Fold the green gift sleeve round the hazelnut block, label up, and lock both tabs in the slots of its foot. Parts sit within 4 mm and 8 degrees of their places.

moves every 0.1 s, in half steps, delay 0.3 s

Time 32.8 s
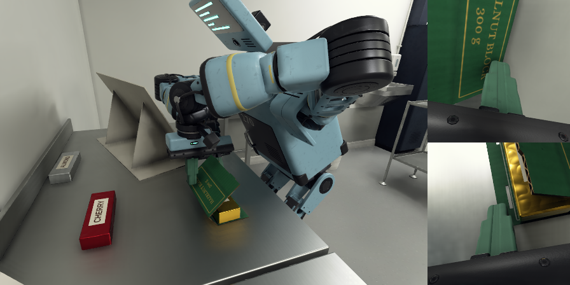C522 R506590395526574437407500463000e453542495 L488581382500600500408500462000e554505348

L517486505500500500523
L506482502
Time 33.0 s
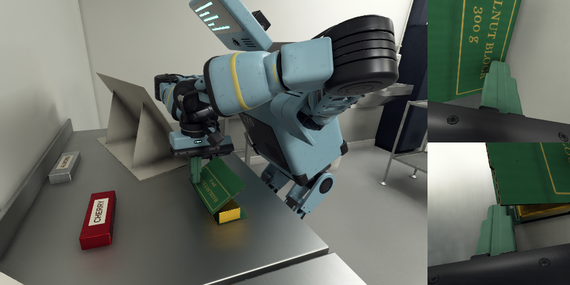C522 R506590395526574437407500463000e453542495 L490580383500600500408500462000e555505347

L494480498500500500540
L489480497
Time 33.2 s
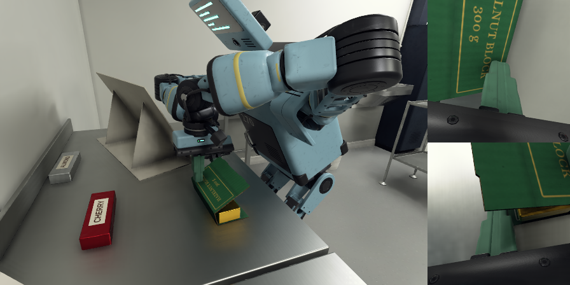C522 R506590395526573437407500463000e453542495 L493579383500600500408500462000e558504347

L487482494501500498534
L487482494
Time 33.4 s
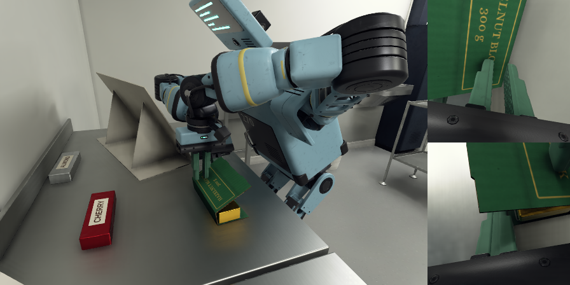C522 R506590395525574437407500463000e453542495 L493577384499600500408499462029e558503347

L489482495500500500535
L489480495
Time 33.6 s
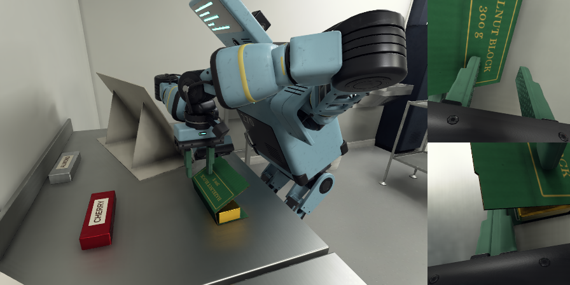C522 R506590395525573437407500463000e453542495 L492575383500600500408500462053e558502348

L487480494
L490488497
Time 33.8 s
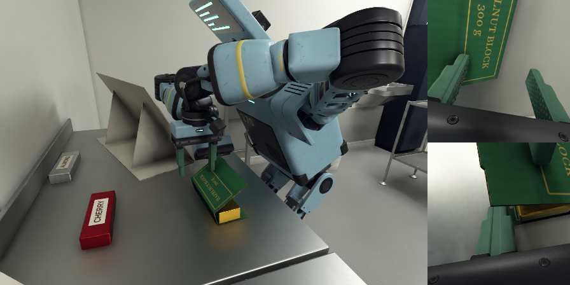C522 R506590395526573437407500463000e453542495 L490573383500600500408500462076e557502348

hold
hold
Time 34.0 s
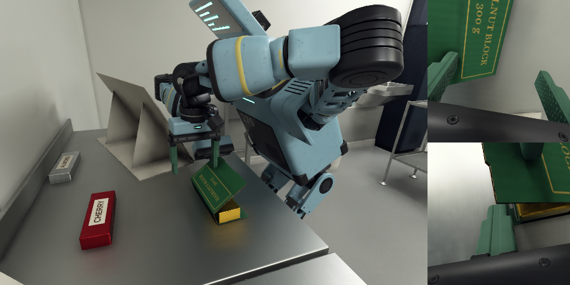C522 R506590395525574437407500463000e453542495 L489570382500600500408500462095e557501349

hold
hold
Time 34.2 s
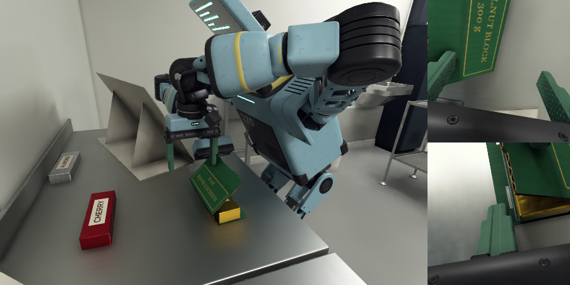C522 R506590395525573437407500463000e453542495 L488569382500600500408500462095e557501349

L499502498
hold
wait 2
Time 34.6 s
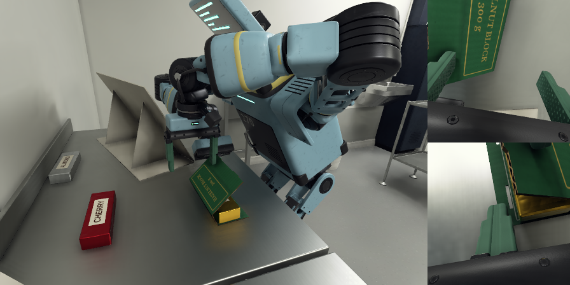C522 R506590395525574437407500463000e453542495 L488569382500600500408500462095e557501349

L511492503500498500500
L525486507
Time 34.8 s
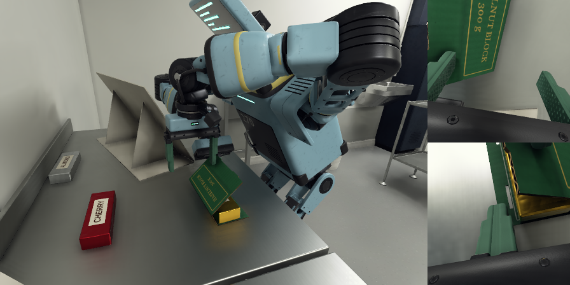C522 R506590395525573437407500463000e453542495 L488569382500600500408500462095e557501349

L530502511500498500500e519508491
R498508501 L526524510
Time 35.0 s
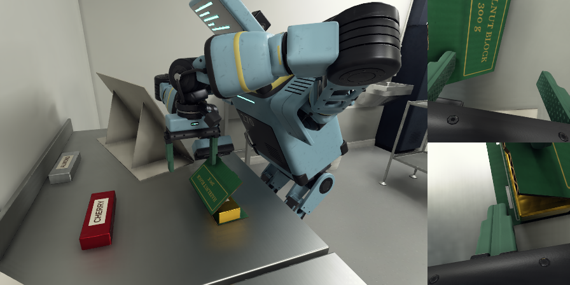C522 R506590395526573437407500463000e453542495 L488569382500600500408500461095e557500349

R496494505 L517528507
R494476513502500501514 L509520505
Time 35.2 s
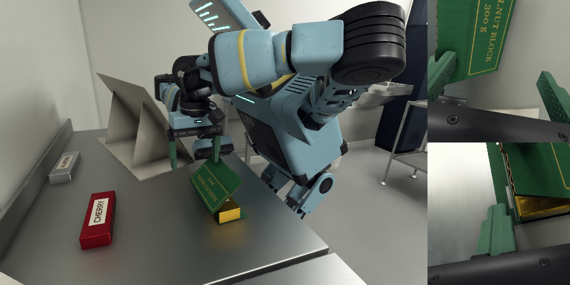C522 R506590395525574437407500463000e453542495 L492568383500600500408500461095e560501348

R491458524 L507514504
R485452537502500501536 L507516504
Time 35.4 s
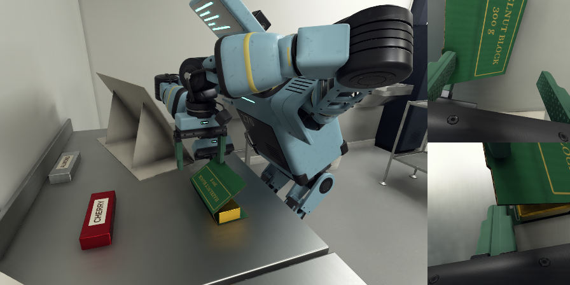C522 R506590395525574437407500463000e453541496 L494571384500600500408500460095e561502347

R480456553 L509522505
R474460565500500500534 L511530505
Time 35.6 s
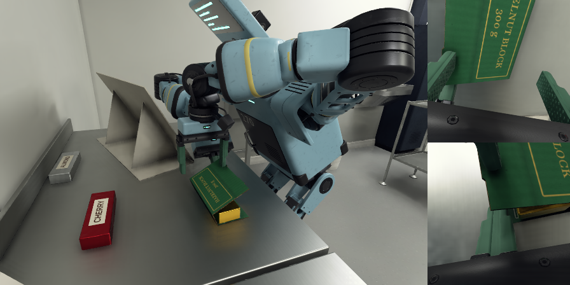C522 R505588396525574438407500463000e452540496 L495573384500600500408500460095e561502347

R474456567 L509534505
R476454560500500500528 L505532504
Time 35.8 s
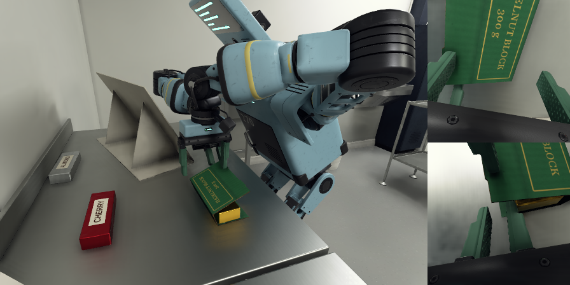C522 R503582401525574438407500463033e449535503 L496575385500600500408500460095e561503347

R483460543 L504528501
R490472526e495480530 L502524501
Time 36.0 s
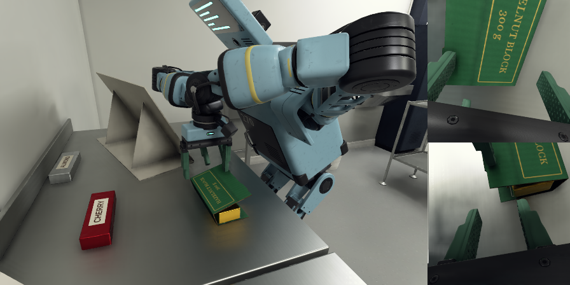C522 R500577409525574438407500463057e446533511 L497578385500600500408500460095e560504346

R495486511 L500514500
L500504500
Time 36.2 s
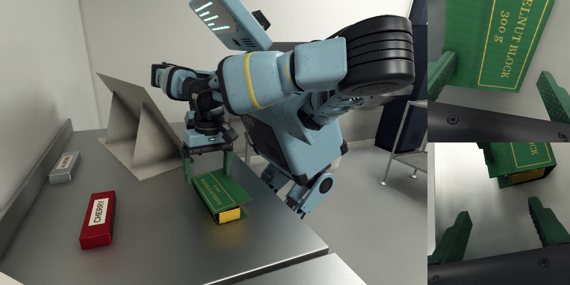C522 R498573414525574438407500463074e446532514 L498581386500600500408500460095e560505346

hold
R500500500
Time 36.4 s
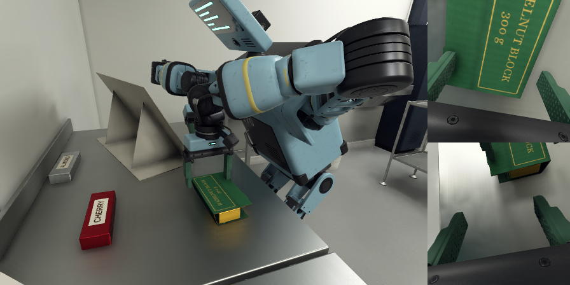C522 R497569417525574438407500463078e445529518 L498584386500600500408500460095e559506346

L500502500500500500492
L504504501
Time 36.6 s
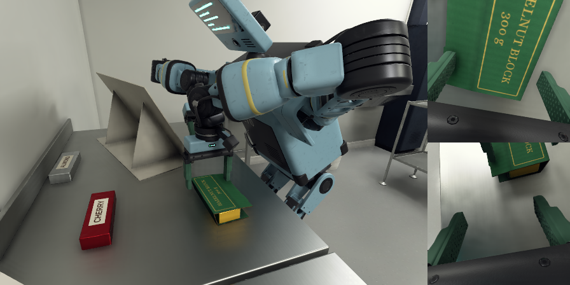C522 R497569417525574438407500463078e445529518 L498584386500600500408500460095e559506346

L508508502501502498491
L506514502501502496500
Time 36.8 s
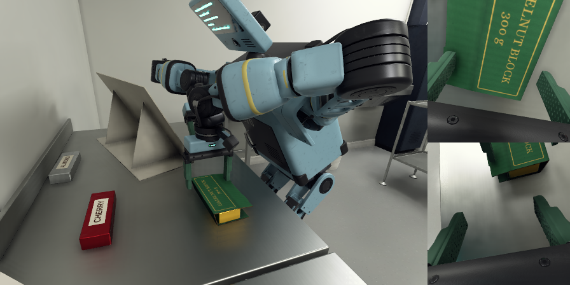C522 R497569417525574438407500463078e445529518 L498584386500600500408500460095e559506346

L504518501502500494495
L502520501504500495500
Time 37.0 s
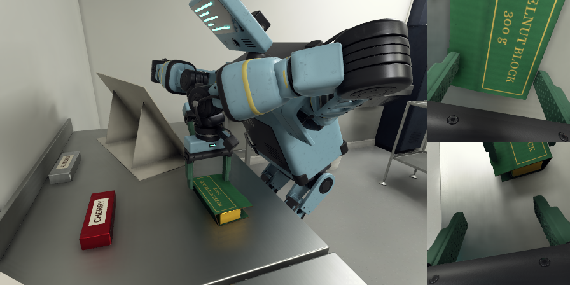C522 R497569417525574438407500463078e445529518 L498584386500600500408500460087e559506346

L500522500504500495494
L499520498
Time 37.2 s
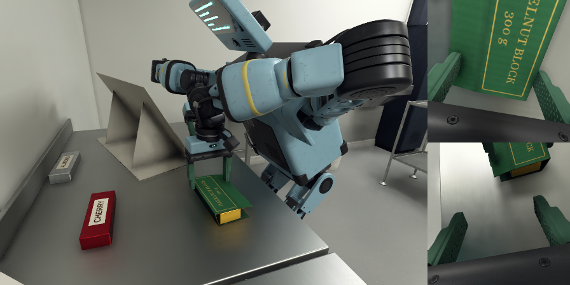C522 R497569417525574438407500463078e445529518 L499585386502600501408502461083e558506346

L499516498501500498494
L497512497
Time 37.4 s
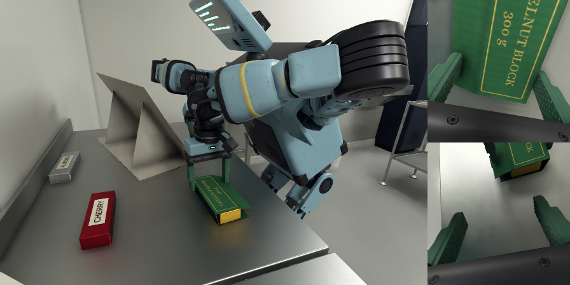C522 R497569417525574438407500463078e445529518 L499586386503600501408504461081e558506346

L498510499500500500497
L498510499
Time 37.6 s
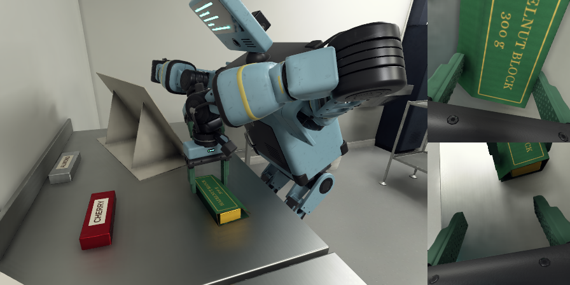C522 R497569417525574438407500463078e445529518 L498588386505600502408506461075e557507346

hold
L500510500
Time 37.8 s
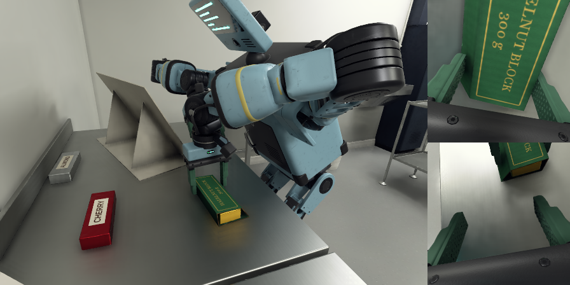C522 R497569417525574438407500463078e445529518 L498588386505600503408506461074e556507346

hold
L500510500
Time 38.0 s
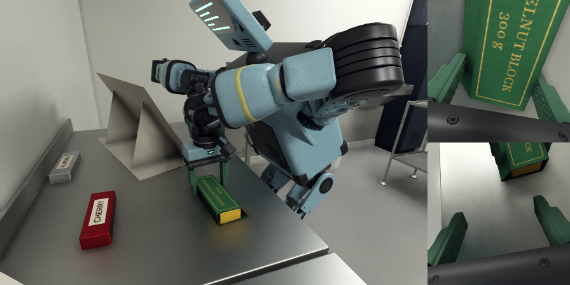C522 R497569417525574438407500463078e445529518 L498588386506600503408507461073e556507346

hold
L500510500499500502492
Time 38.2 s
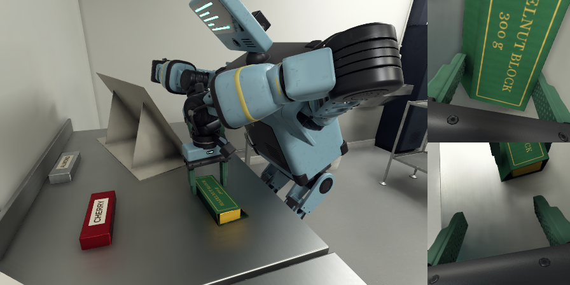C522 R497569417525574438407500463078e445529518 L498588386506600502408506460073e556507346

L500508500
L500506500499500502490
L500504500
L498504499499500504490
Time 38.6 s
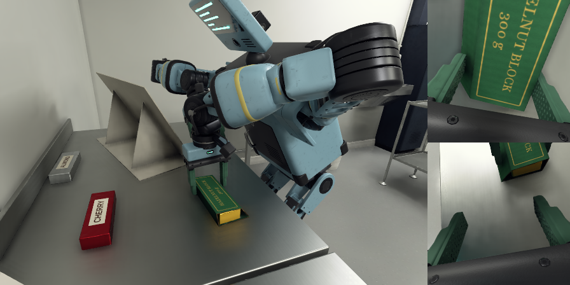C522 R497569417525574438407500463078e445529518 L498588386506600502408506460073e556507346

L498504499499500504490
L498504499499500504490
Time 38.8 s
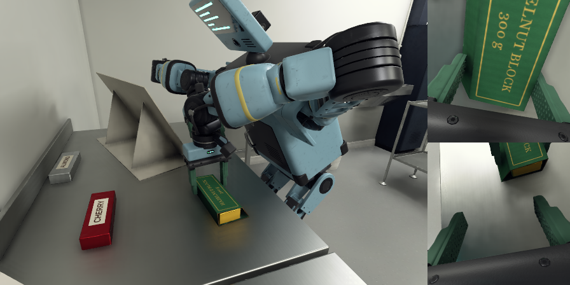C522 R497569417525574438407500463078e445529518 L499588386507600502408507460071e556507346

L498504499499500504490
hold
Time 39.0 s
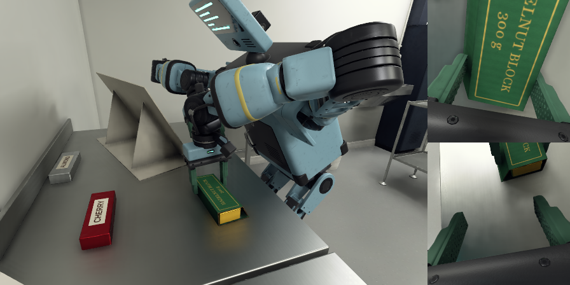C522 R497569417525574438407500463078e445529518 L499588386507600502408507460070e556507346

hold
hold
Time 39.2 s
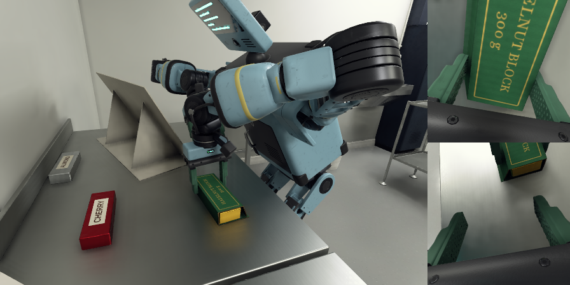C522 R497569417525574438407500463078e445529518 L499588386506600502408507461068e556507346

L500506500501500502491
hold
